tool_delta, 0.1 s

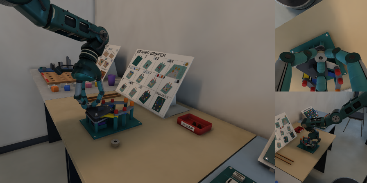R -166 233 545, 1 100 1, 34 -1 94, 20, tips 0 -19 152, 15 9 151, -16 9 152. Base. Camera 318, 2 31 95, 100 -7 0

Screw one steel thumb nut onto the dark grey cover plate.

R500499500501500555486t500514494i486491492m516490491 B500500500
